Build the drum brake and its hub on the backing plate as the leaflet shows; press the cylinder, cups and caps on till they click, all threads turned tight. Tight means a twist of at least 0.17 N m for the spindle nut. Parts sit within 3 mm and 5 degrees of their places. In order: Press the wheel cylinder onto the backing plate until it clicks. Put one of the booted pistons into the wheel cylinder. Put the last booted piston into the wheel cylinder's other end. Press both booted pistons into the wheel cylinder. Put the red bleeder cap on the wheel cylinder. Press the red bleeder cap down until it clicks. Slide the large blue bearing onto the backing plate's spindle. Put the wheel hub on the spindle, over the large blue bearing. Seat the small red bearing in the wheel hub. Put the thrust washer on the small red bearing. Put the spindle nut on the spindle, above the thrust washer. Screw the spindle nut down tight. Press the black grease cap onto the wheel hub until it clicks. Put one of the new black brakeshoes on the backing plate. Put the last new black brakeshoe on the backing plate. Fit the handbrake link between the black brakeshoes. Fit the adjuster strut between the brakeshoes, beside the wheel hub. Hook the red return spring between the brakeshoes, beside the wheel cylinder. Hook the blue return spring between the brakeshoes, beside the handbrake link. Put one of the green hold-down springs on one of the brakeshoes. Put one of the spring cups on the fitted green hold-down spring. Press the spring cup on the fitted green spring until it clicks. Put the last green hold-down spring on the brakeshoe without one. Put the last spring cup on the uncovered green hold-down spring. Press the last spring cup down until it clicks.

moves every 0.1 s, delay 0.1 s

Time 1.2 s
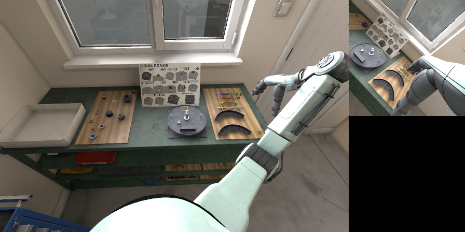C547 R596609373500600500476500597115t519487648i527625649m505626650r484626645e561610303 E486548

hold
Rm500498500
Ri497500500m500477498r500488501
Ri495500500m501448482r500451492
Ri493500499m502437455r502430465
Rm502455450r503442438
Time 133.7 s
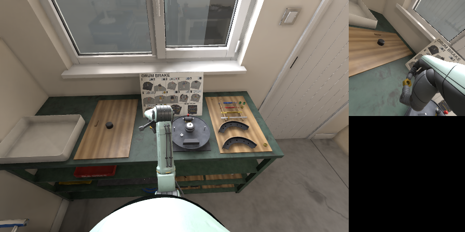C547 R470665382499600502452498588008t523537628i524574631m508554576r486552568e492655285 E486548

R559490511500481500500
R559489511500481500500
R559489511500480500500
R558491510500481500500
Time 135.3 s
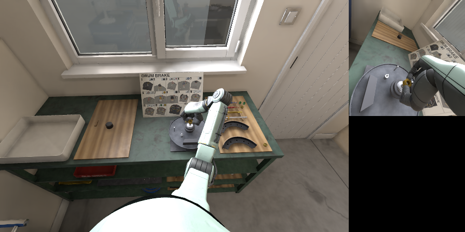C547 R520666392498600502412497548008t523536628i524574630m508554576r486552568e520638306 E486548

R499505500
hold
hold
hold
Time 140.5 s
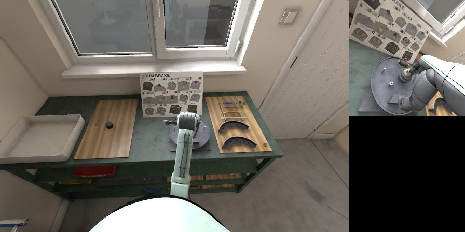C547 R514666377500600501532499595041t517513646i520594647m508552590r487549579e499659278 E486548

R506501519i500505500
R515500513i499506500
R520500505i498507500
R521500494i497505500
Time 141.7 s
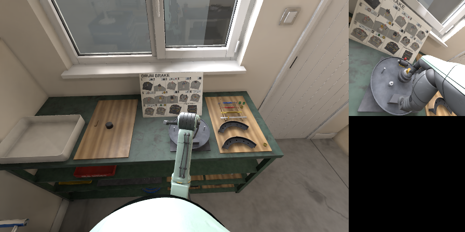C547 R514666377500600501532499595041t517513646i519595646m508552590r487549579e498659277 E486548

R506501520i500506500
R516501514i499507500
R521500505i499508500
R521500493i498505500
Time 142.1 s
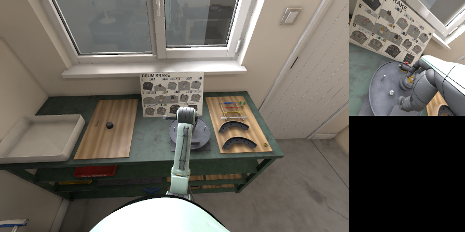C547 R515667384500600500531500595043t517513646i521598647m508552590r487549579e500656283 E486548

R515500485
R505500480i498497500
R494500481i499495500
R485501488i500495500
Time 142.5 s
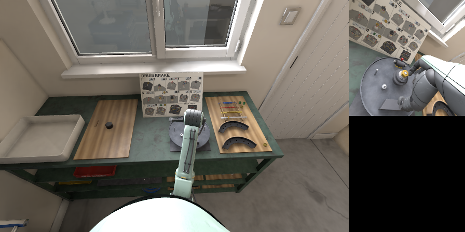C547 R521667379500600500531500595046t517513646i518605646m508552590r487549579e501658279 E486548

R480501497i502494500
R479501507
R484501516i501500500
R495501521i501503501
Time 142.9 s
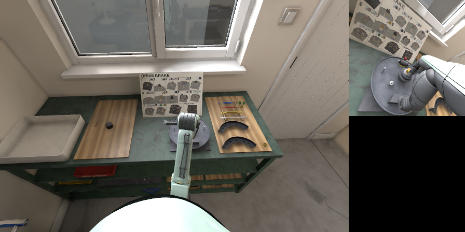C547 R514667377500600501532499595042t517513646i519595646m508552590r487549579e498659277 E486548

R506501521i500505501
R516501514i499507501
R521500505i499507500
R521500494i498505500
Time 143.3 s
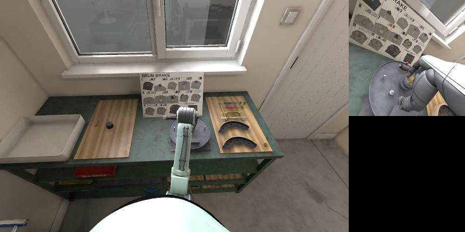C547 R515667384500600500531500595043t517513646i521598647m508552590r487549579e500656282 E486548

R515500485i498499499
R506500480
R495500481i499494500
R485500487i501493500
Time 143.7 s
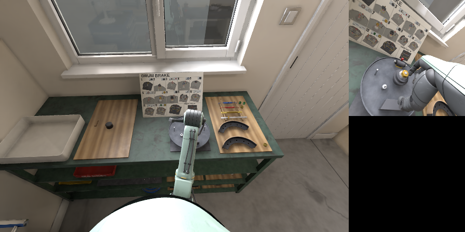C547 R521667379500600500531500595047t517513646i518606646m508552590r487549579e501658279 E486548

R479500496i501493500
R479501507i501496500
R485501516
R496501521i501503501
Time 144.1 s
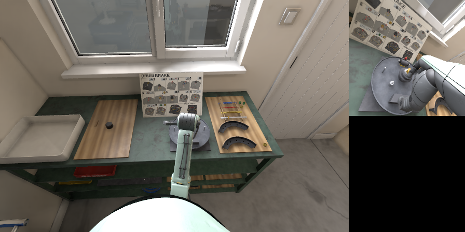C547 R514667377500600501532499595042t517513646i519595646m508552590r487549579e498659277 E486548

R506501521i501505501
R516501514i500507501
R521500505i499508500
R522501494i497507500
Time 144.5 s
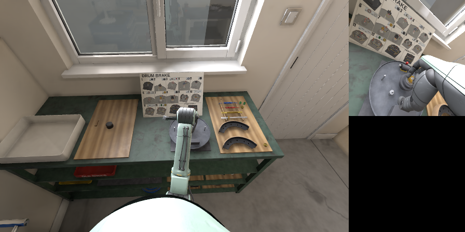C547 R515667384500600500531500595042t517513646i522595647m508552590r487549579e500656282 E486548

R518500488
R509500491i498497500
Ri499496500
Ri500497500
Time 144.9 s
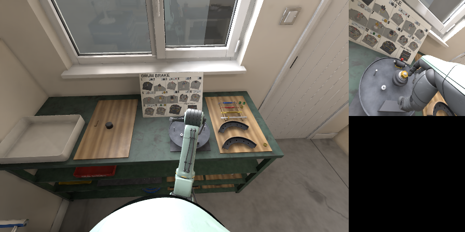C547 R521667381500600500531500595046t517513646i519603647m508552590r487549579e501657281 E486548

hold
R500500500i501498500
hold
Ri501498500
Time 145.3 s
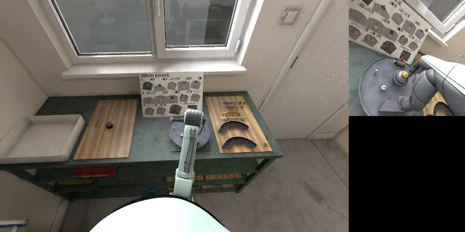C547 R521668381500600500531500595045t517513646i519601647m508552590r487549579e501657280 E486548

R499499500
Ri501498499
hold
hold
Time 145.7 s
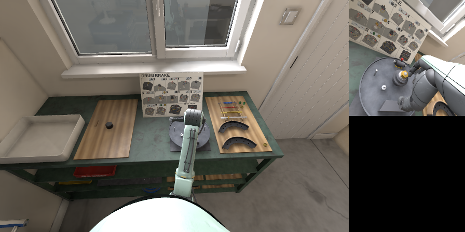C547 R521667381500600500532500595044t517513646i519600646m508552590r487549579e501657280 E486548

R506500505500485500500t502501498i501496496
R513501511500469500500t503505492i502493490
R512501513500463500500t503508486i502492486
R507501512500462500500t502510486i502492489
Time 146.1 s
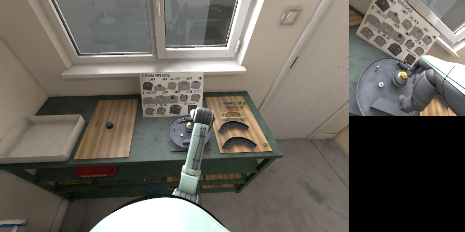C547 R525668384500600500502500600037t520516640i520594639m508552590r487549579e505655283 E486548

R502501512501462500500t502510491i502491495
R499502512501462501500t501510496i500496498
R497503511500462501500i501496500
R495503510500463500500t500499502i500499500
